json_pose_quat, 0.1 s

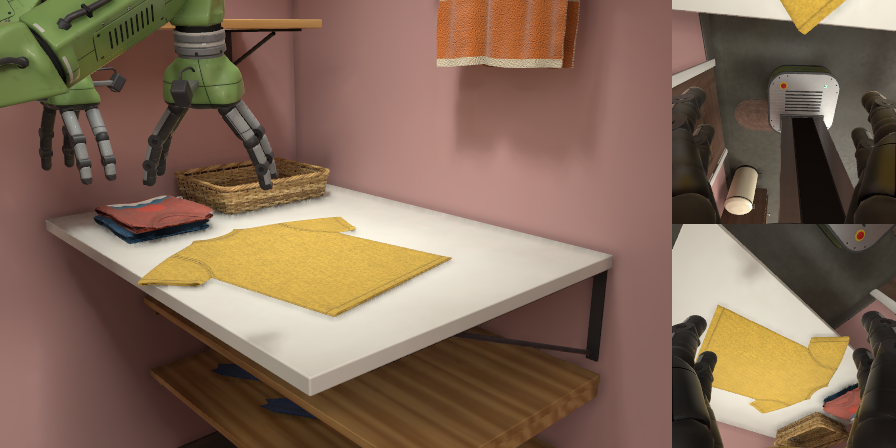R 419 -158 1023, 10 12 -99, -66 75 2, 126, tips 18 -74 147, 18 74 147, -18 74 147, -18 -74 147. L 365 132 999, 0 0 -100, 0 -100 0, 126, tips 18 74 147, 18 -74 147, -18 -74 147, -18 74 147. Base. Camera -46 -888 1193, 66 70 -27, 73 -68 -1
{"right": {"position": [0.419, -0.158, 1.023], "rotation": [0.071, -0.352, 0.933, 0.039], "gripper": 0.126, "thumb": [0.018, -0.074, 0.147], "index": [0.018, 0.074, 0.147], "middle": [-0.018, 0.074, 0.147], "ring": [-0.018, -0.074, 0.147]}, "left": {"position": [0.365, 0.132, 0.999], "rotation": [0.000, 1.000, 0.000, -0.001], "gripper": 0.126, "thumb": [0.018, 0.074, 0.147], "index": [0.018, -0.074, 0.147], "middle": [-0.018, -0.074, 0.147], "ring": [-0.018, 0.074, 0.147]}, "base": [0.000, 0.000, 0.000]}

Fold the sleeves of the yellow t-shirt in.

{"right": {"position": [0.427, -0.163, 1.022], "rotation": [0.085, -0.428, 0.899, 0.046]}}
